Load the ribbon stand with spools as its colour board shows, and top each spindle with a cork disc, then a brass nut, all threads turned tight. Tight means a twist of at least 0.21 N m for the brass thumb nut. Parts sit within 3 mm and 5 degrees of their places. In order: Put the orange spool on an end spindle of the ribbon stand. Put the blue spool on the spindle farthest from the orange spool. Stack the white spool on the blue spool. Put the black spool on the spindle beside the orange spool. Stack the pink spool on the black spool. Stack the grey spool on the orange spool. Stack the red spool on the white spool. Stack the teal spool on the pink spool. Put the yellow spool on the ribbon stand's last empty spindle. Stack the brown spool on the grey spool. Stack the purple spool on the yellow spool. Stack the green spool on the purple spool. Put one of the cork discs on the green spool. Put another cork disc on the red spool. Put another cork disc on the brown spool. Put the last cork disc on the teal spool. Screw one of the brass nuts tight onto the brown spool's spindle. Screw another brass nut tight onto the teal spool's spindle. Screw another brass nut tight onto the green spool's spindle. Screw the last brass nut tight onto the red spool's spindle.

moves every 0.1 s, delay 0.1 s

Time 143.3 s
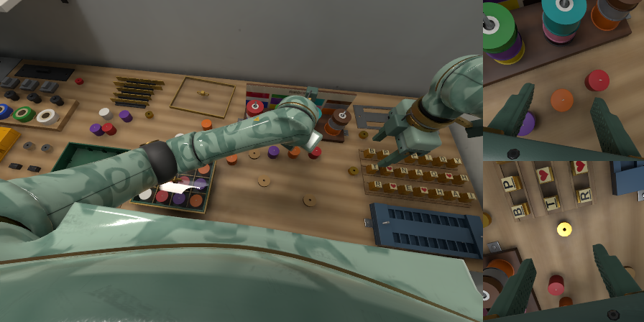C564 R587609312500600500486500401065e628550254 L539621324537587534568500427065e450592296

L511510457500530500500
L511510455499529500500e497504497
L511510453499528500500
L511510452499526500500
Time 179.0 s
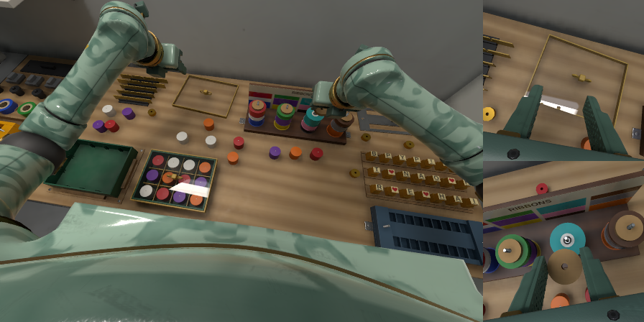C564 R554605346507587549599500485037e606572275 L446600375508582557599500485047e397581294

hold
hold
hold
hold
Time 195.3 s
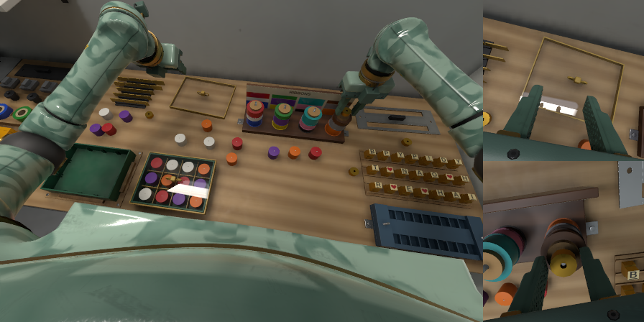C564 R577616350500600500599500517037e602567283 L446600375508582557599500485047e397581294

R500500500501446500500
R500499500501466500500
hold
hold
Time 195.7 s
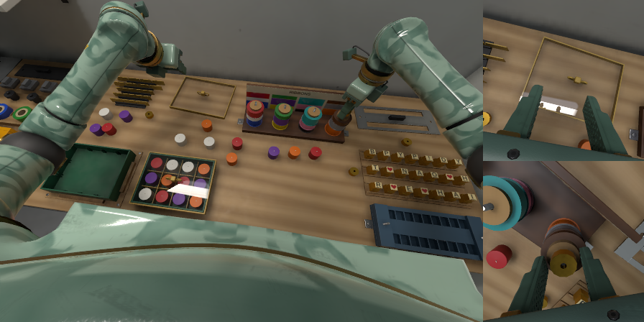C564 R577616350500600500570500571037e601568282 L446600375508582557599500485047e397581294

hold
R500500499500500500483
hold
hold
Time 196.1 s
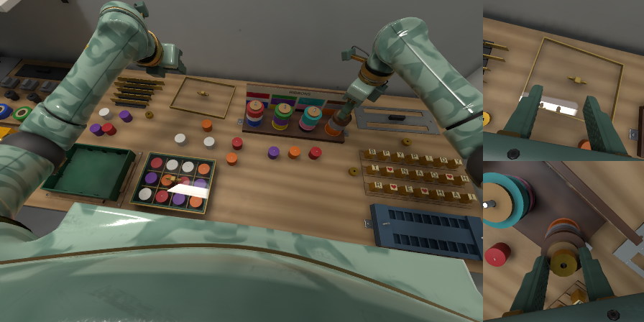C564 R577616350500600500570500571027e602568282 L446600375508582557599500485047e397581294

hold
R500500499500513500500
R500500499500536500490
R500500499499552500500
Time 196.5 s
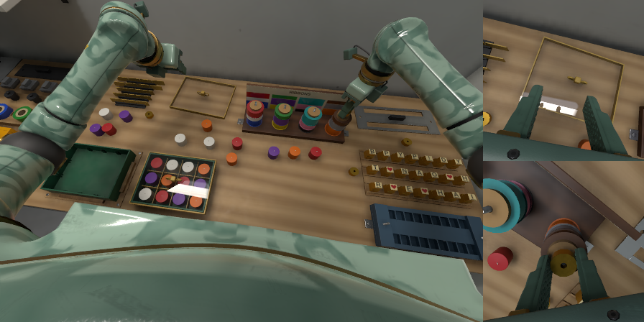C564 R577616350500600500580500560027e602568282 L446600375508582557599500485047e397581294

R500500499499557500500
R500500499499557500500
R500500499499558500500
R500500499499558500500
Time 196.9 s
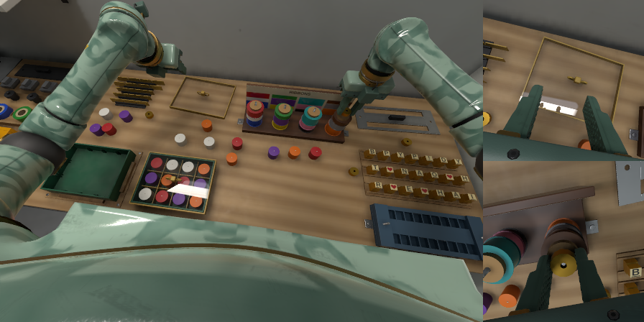C564 R577616350500600500598500479027e603566283 L446600375508582557599500485047e397581294

R500500499499558500500
R499500499499557499500
R499500499499558499500
R499500499499557500500
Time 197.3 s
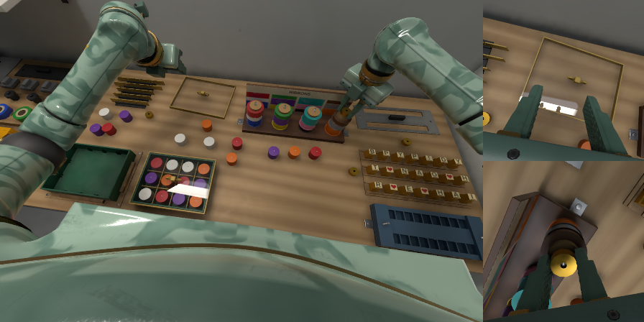C564 R577616350500600500547500412027e604563283 L446600375508582557599500485047e397581294

R499500499499558500500
R499500499499558500500
R499500500499557500500
R499500500499557500500e499498501
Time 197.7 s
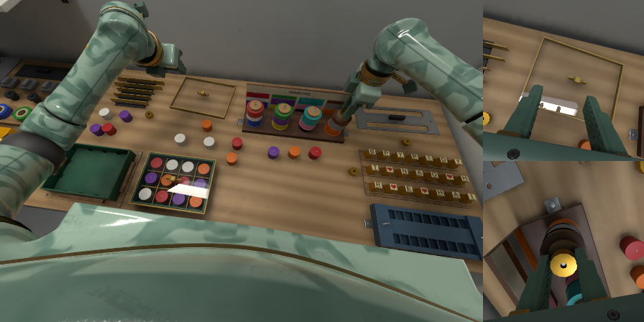C564 R577616350500600501453501411027e605560283 L446600375508582557599500485047e397581294

R499500500499558500500
R499500500499558500500
R499500500499557500500
R499500500500557500500
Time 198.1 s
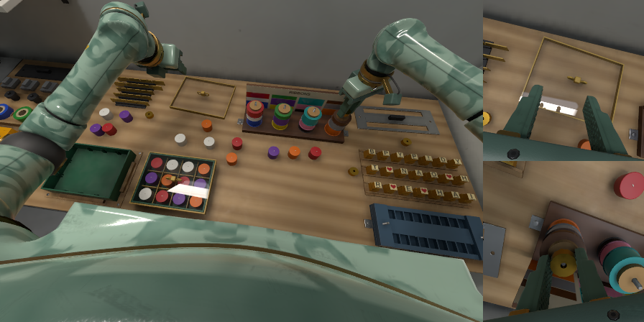C564 R577617350500600500402500478027e605559284 L446600375508582557599500485047e397581294

R500500500500558500500
R500500500500558500500
R500500500499558500500
R500500500499557500500
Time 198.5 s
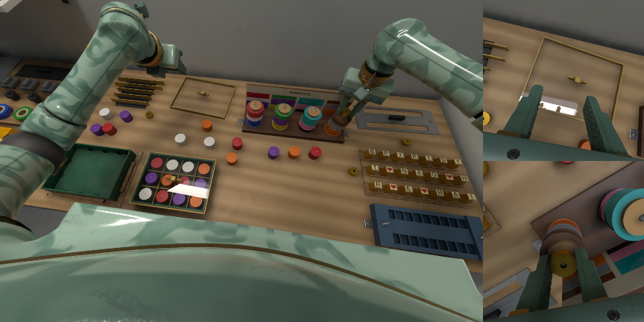C564 R577617350500600500421500561027e606556284 L446600375508582557599500485047e397581294

R500500500500557499500
R500500500500558499500
R500500500499558499500
R500500500499545500500
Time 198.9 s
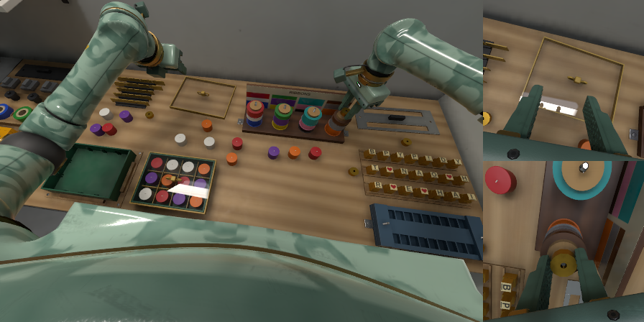C564 R577617350500600500484500599027e607554285 L446600375508582557599500485047e397581294

R500500500500522500500
hold
hold
R500500499500500500510
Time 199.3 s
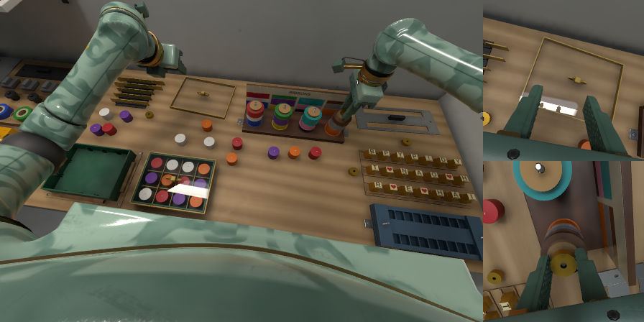C564 R577617350500600500514500599027e607553285 L446600375508582557599500485047e397581294

hold
hold
R500499500
R500499500500496500500
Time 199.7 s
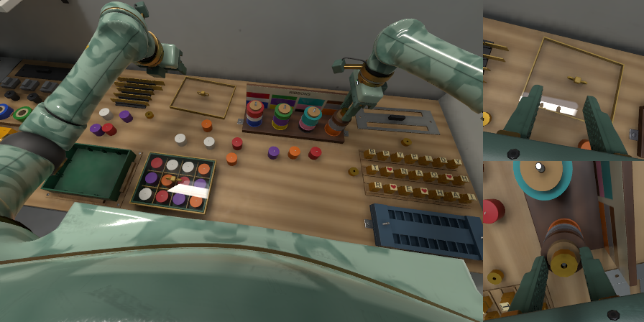C564 R577617350500600500514500599037e607553285 L446600375508582557599500485047e397581294

R500499500500475500500
R500500500500453500500
R500500499500444500500
R500500499501442501500
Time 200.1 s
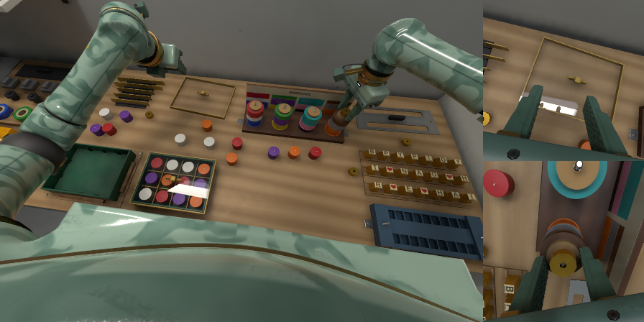C564 R577617350500600500468500595037e606554285 L446600375508582557599500485047e397581294

R500499499501442501500
R500500499500442500500
R500499500500442500500
R500500500501441500500
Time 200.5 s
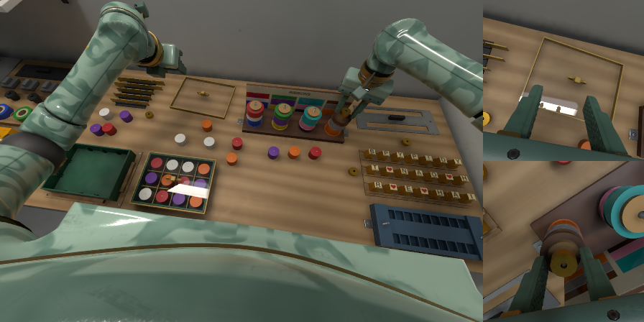C564 R577617350500600500403500525037e606558284 L446600375508582557599500485047e397581294

R500500500501442500500
R500499500500442500500
R500500499500442500500
R500500499501441500500
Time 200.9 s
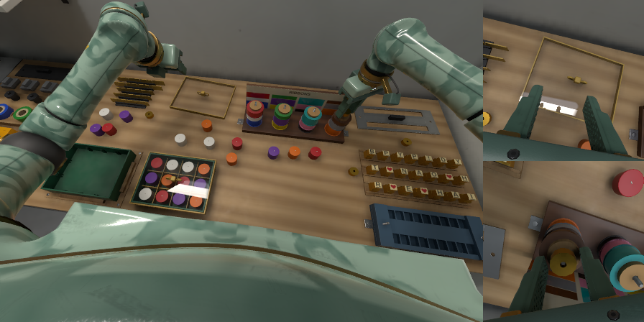C564 R577617350500600500413500451037e605559284 L446600375508582557599500485047e397581294

R500499500501441501500
R500500500500442500500
R500500500500442500500
R499499499501442500500
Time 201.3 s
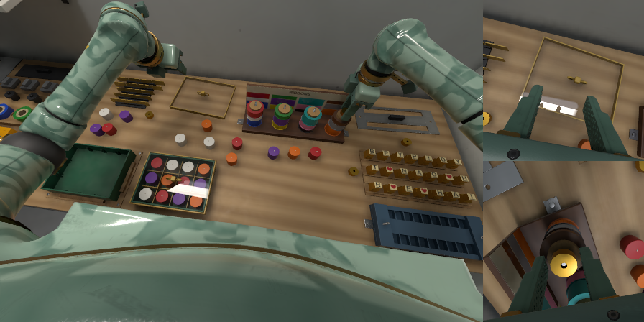C564 R577617350500600500494500400037e604562283 L446600375508582557599500485047e397581294

R500499499501442500500
R501499500501442500500
R500500500500441500500
R500500499500442500500
